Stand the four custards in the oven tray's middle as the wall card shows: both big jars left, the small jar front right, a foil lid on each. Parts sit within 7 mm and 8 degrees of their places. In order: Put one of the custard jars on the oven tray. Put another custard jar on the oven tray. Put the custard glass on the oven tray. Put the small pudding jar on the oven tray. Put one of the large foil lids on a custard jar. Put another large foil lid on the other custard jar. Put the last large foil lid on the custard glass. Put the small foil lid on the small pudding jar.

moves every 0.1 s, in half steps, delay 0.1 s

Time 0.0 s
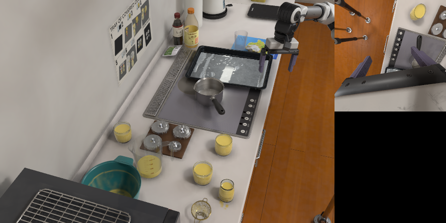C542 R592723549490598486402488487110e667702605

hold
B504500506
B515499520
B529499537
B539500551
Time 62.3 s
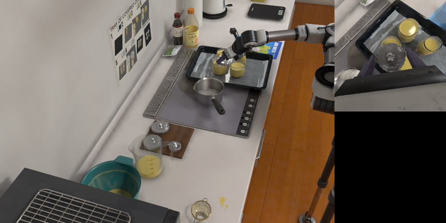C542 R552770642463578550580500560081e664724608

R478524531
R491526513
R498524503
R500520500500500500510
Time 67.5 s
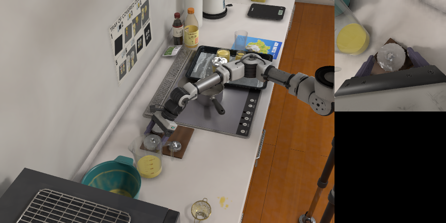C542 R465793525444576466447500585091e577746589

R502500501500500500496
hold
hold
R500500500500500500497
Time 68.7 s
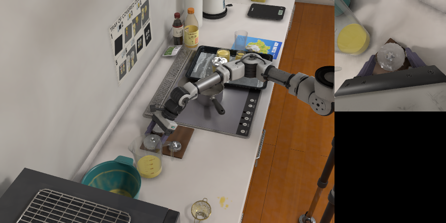C542 R466792525444576466447500585081e577745589

hold
R502482507
R508464516500502500500
R520452534500508500500
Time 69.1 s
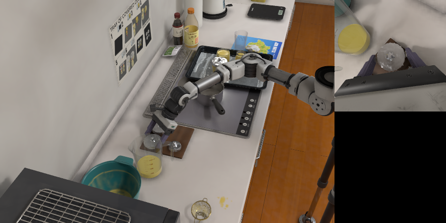C542 R466789526444576466447500585081e579743591

R531450552500512500500
R543458571500516500500
R550468584500522500500
R555476587500526500500
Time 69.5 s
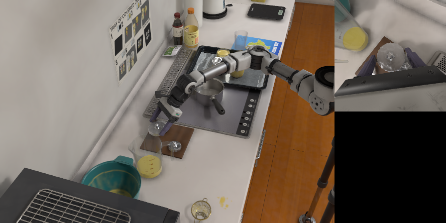C542 R474780539441576472456499590082e591737600

R558480587500528500500
R561484586500532500500
R561484586500534500500
R562484582500534500500
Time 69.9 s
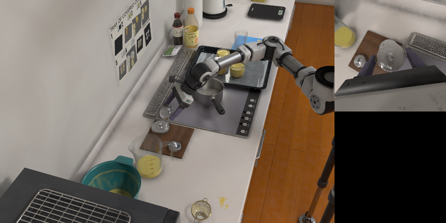C542 R487775558436575486478499598082e608732608

R562484578500534500500
R562484575501536498500
R563484573498536499500
R564488569498536499500
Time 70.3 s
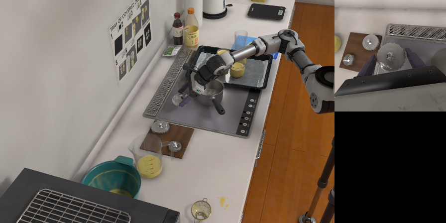C542 R501772575434575503505500600082e624729611

R565492567501536498500
R566496565501534498500
R567498564500534500500e562486500
R569498562500536500500
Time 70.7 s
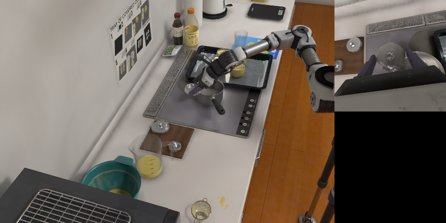C542 R516770589438575520531500595082e638726612

R571498562500536500500
R574498561500536500500
R579498562500536500500
R582498560501534498500
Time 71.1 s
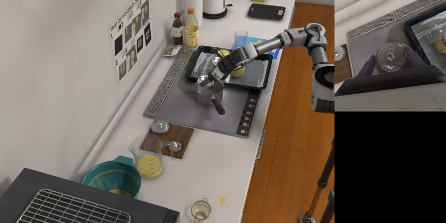C542 R532770603445575536555500583082e652725611

R587498561501534498500
R590498560500534500500e573490481
R592498557500532500500
R594498554500530500500
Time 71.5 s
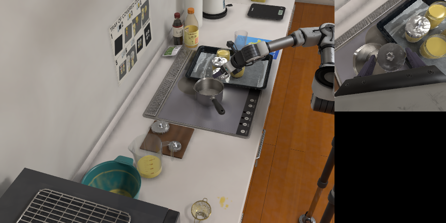C542 R551769616456575549575500567082e668723607

R592498550500526500500
R583498543498520499500
R570498536500516497500
R553500526501512498500
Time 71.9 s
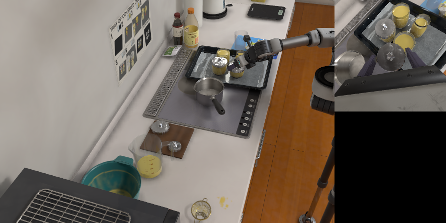C542 R570769626465576556585501552082e682724600

R534500518500508500500
R516500509
hold
hold
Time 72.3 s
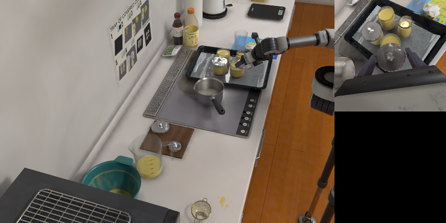C542 R577769629468576557588500548082e686724598

hold
hold
hold
hold
